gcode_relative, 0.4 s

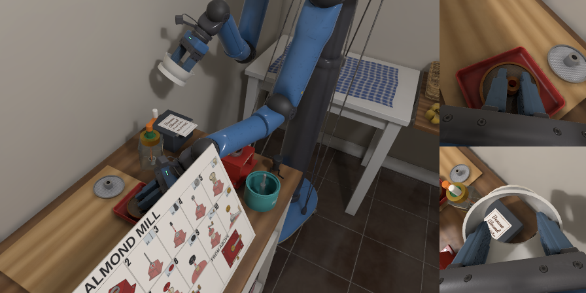R 470 62 1088, 63 12 -77, 19 -98 0, 69. L 633 430 893, 81 12 -58, 14 -99 0, 20. Base. Camera 630 1053 1628, -24 -71 -66, -96 27 6

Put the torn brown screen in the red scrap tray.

T1 G91 G1 X0.0 Y0.0 Z0.0 A0.0 B0.0 C0.0 S81.5
T2 G91 G1 X-0.6 Y0.1 Z-4.7 A0.0 B0.0 C0.0 S41.5
